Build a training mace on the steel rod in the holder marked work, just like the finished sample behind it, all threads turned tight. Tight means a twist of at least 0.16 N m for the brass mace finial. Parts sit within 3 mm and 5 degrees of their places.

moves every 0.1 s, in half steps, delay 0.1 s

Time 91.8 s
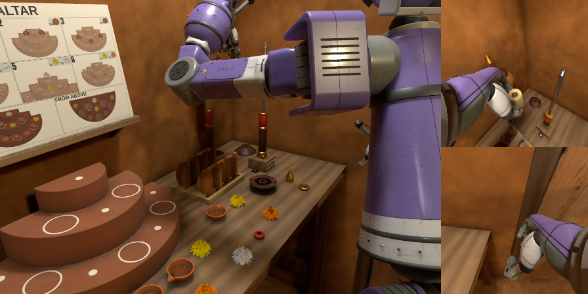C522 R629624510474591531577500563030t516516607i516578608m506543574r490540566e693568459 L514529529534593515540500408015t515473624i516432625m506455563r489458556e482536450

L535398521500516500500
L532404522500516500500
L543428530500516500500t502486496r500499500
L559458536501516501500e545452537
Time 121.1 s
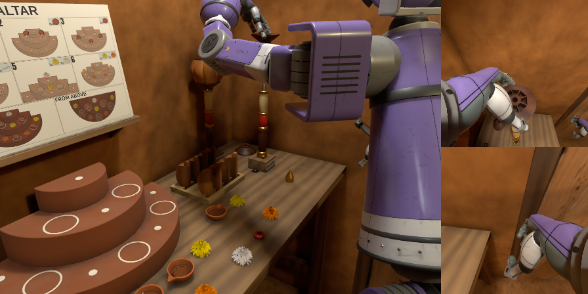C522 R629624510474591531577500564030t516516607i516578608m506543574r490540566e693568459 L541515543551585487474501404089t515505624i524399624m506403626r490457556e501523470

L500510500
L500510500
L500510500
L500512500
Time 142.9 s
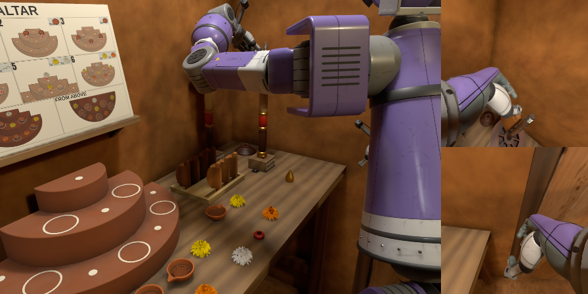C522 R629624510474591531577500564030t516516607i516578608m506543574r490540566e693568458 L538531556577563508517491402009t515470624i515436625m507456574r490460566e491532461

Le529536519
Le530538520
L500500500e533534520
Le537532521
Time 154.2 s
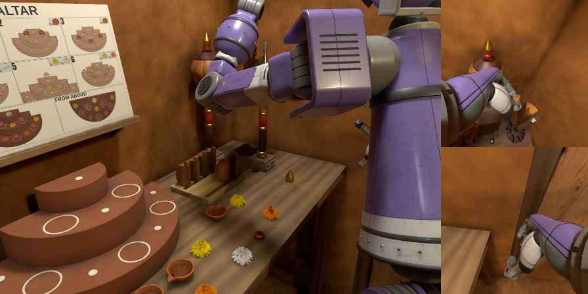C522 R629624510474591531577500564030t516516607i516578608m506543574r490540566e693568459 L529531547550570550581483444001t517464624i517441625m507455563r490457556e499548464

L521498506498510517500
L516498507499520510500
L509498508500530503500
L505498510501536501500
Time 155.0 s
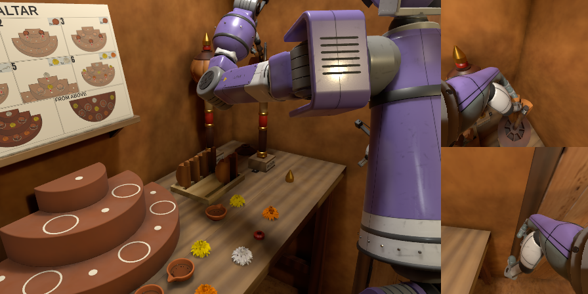C522 R629624510474591531577500564030t516516607i516578608m506543574r490540566e693568459 L535531550556577531558491419002t517465624i516441625m507455562r490457556e499545466

L507500510501536499500
L509500508500536500500
L509498508500536500500
L507500507500532500500
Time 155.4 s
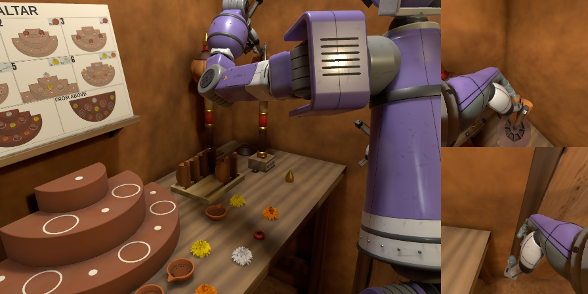C522 R629624510474591531577500564030t516516607i516578608m506543574r490540566e693568459 L537531551562577515534491406002t517465624i516441625m507455562r490457556e501544467

L506500505500528500500
hold
hold
L501500499500500500500
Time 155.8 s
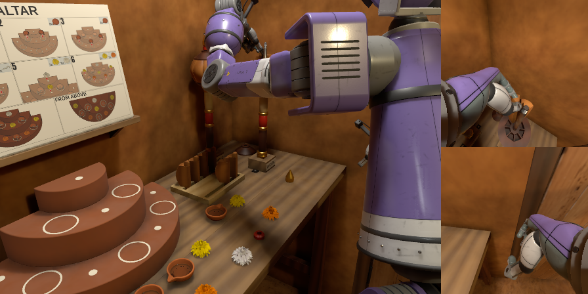C522 R629624510474591531577500563030t516516607i516578608m506543574r490540566e693568459 L538531552564577503515491402002t517465624i516441625m507455562r490457556e503541470

hold
L500500500t501489497i501512496
Lt500496499i500504499
Lt500501500i500499500
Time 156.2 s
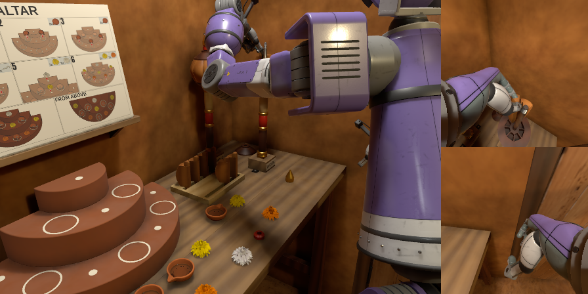C522 R629624510474591531577500564030t516516607i516578608m506543574r490540566e693568459 L539531552564577503515491402002t516465624i516441625m507455562r490457556e503541470

hold
Lt500502500i500498500
Li500498500
Lt501502500i500498500
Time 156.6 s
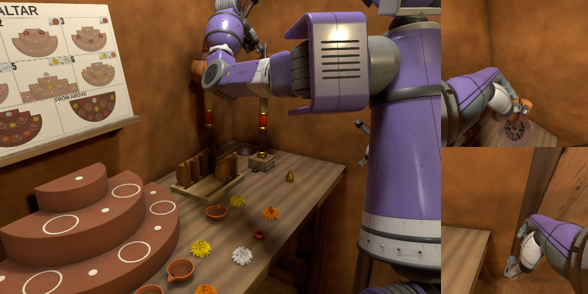C522 R629624510474591531577500564030t516516607i516578608m506543574r490540566e693568459 L538531552564577503515491402006t516467624i516438626m507455562r490457556e503541470

Lt500502500m500500502r500501502
Lm500503504r500501505
Lt499501500i499499500m500500505r500501505
L500498500t499501500m500500504r500501505
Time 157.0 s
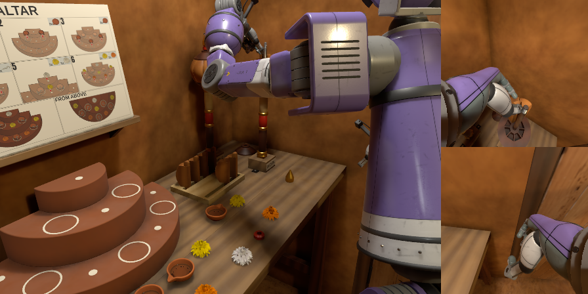C522 R629624510474591531577500564030t516516607i516578608m506543574r490540566e693568459 L538531552564577503515491402007t516469624i516437626m507457566r490458560e503541470

L500490503m500500507r500501505
L500482503r500501504
L500478503m500500505r500501503
L500480506
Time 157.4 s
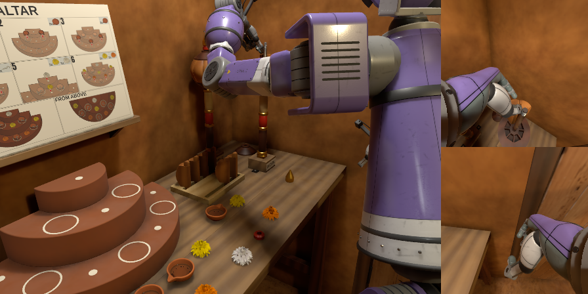C522 R629624510474591531577500564030t516516607i516578608m506543574r490540566e693568459 L538528552564577503515491402008t516470624i515436626m507457573r490459565e503539471

L498490523
L497500535
L498510528
L500512511
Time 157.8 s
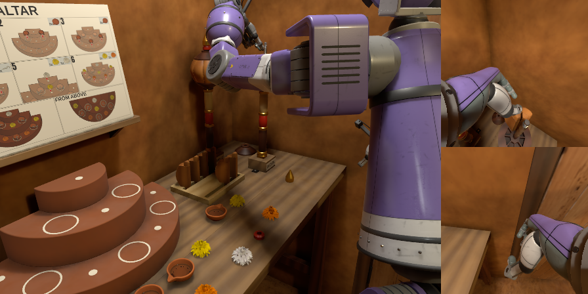C522 R629624510474591531577500563030t516516607i516578608m506543574r490540566e693568459 L538527557564577503515491402009t516470624i515436626m507457574r490460566e506535473

L501514499
L503514491
L503514491e488512489
L504508493
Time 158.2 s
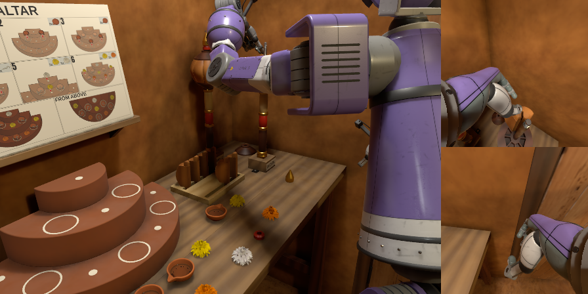C522 R629624510474591531577500564030t516516607i516578608m506543574r490540566e693568459 L538530556564577503516491402009t516470624i515436626m507457574r490460566e505537472

L503506494
hold
Lt499501500
hold
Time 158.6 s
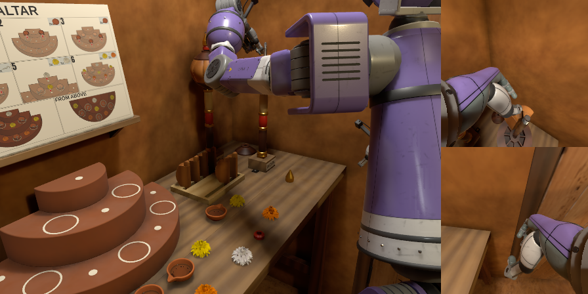C522 R629624510474591531577500564030t516516607i516578608m506543574r490540566e693568458 L539531556564577503515491402009t516470624i515436626m507457574r490460566e504538471

L499496499t500503500i500498500
L486482498t500504500i500496500
L471464492
L454450482500498500500
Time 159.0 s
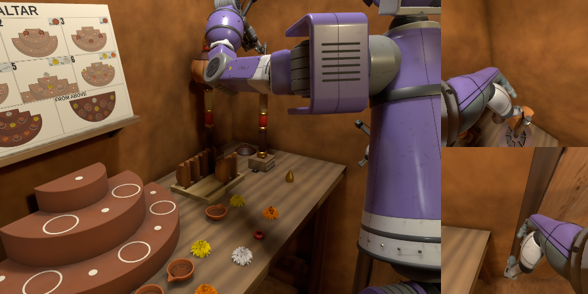C522 R629624510474591531577500564030t516516607i516578608m506543574r490540566e693568458 L537528555564577503515491402013t515473624i515434626m507456574r490460566e504537471

L445452468501494499500
L446484441504488498500
L453522418506482500500
L457552411506478500500
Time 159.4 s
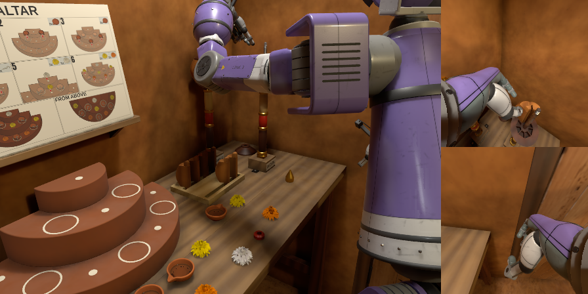C522 R629624510474591531577500564030t516516607i516578608m506543574r490540566e693568458 L526522547564576509522493403015t515474624i515432626m507456574r490460566e498535467

L462564415503476500500
L466572422501476499500
L466580428500476500500
L468584435501476501500
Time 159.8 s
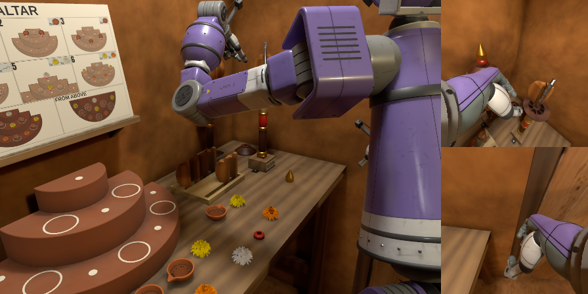C522 R629624510474591531577500564030t516516607i516578608m506543574r490540566e693568458 L518535530561576523539496408015t515474624i515432626m507456574r490460566e485551448

L471588437501476501500
L474588440500476500500
L476590444499476501500
L476594447500474503500
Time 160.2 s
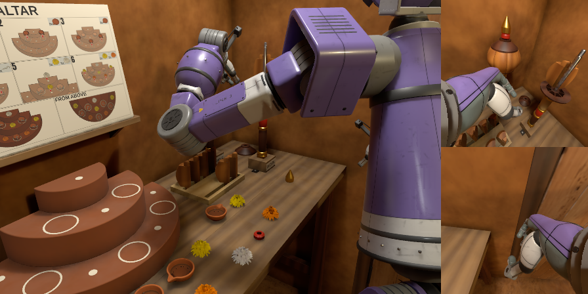C522 R629624510474591531577500564030t516516607i516578608m506543574r490540566e693568458 L511554517556576535555497417015t515474624i515432626m507456574r490460566e479560424

L477594448500476503500
L477600448499476501500
L479600453499474501500
L480600457500474503500
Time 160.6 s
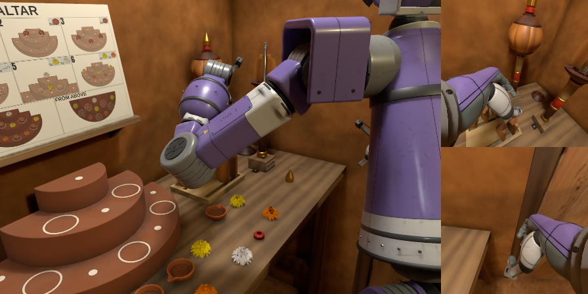C522 R629624510474591531577500564030t516516607i516578608m506543574r490540566e693568458 L506574507547576544569499428015t515474624i515432626m507456574r490460566e483571404

L483600460500476503500
L491598472500482500500
L497598486500488500500
L500582497499494501500
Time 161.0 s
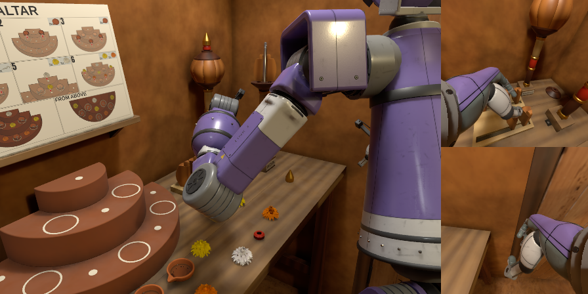C522 R629624510474591531577500564030t516516607i516578608m506543574r490540566e693568458 L503594500540576551579500439015t515474624i515432626m507456574r490460566e495582390

L501562501
L501534501
hold
hold
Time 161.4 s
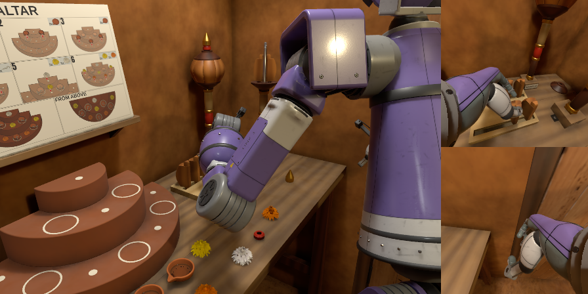C522 R629624510474591531577500564030t516516607i516578608m506543574r490540566e693568458 L503605500538577551580500441015t515474624i515432626m507456574r490460566e502586387

hold
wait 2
L503516506500498500500t500498500i500502500
L506532511
L509536511
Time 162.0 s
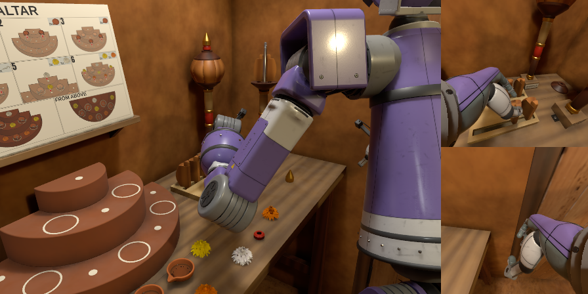C522 R629624510474591531577500564030t516516607i516578608m506543574r490540566e693568458 L503607501538577552581500441014t515473624i515433626m507456574r490460566e503587387

L507532510
L503520506
L501506501
L500500500
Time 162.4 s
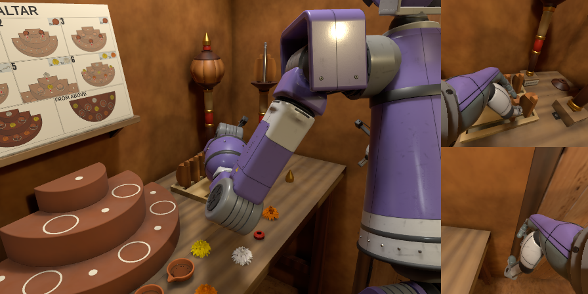C522 R629624510474591531577500564030t516516607i516578608m506543574r490540566e693568458 L505613503538577552581500441012t515472624i515434626m507456574r490460566e506589388

hold
Lt500497500i500503500
Lt500495500i500506500
hold
Lt500495500i501506500
Lt500496500i501505500
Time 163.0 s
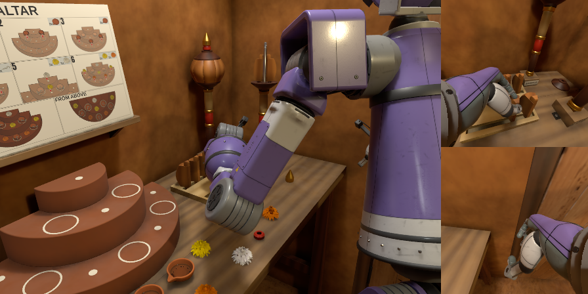C522 R629624510474591531577500564030t516516607i516578608m506543574r490540566e693568458 L504613503538577552581500441006t515469624i515439626m507456574r490460566e506589388

Lt500499500i500503500
Lt501494498i501507497m500500499
Lt501488496i502512495m500500497r500500497
Lt502483494i503516494
